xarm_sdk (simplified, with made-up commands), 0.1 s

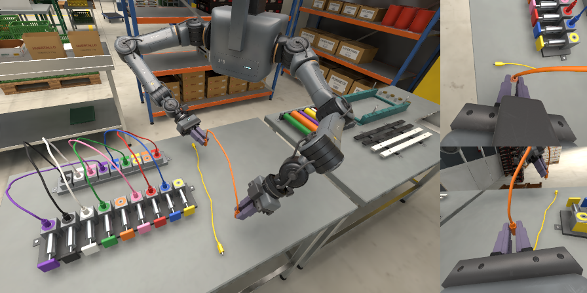R 423 36 121, 20 92 -34, 98 -21 0, 14. L 658 308 121, 35 -46 -82, -79 -61 1, 14. Base. Camera 1013 380 678, -69 -31 -65, -47 88 7
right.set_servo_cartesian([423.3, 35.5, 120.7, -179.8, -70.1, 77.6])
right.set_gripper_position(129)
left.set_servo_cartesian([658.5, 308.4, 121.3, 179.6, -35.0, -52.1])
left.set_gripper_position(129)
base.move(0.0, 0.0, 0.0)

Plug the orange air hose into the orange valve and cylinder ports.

right.set_servo_cartesian([423.1, 35.4, 120.7, -179.8, -70.1, 77.5])
right.set_gripper_position(3)
left.set_servo_cartesian([658.2, 308.2, 121.3, 179.6, -35.0, -52.1])
left.set_gripper_position(0)
base.move(0.0, 0.0, -6.7)
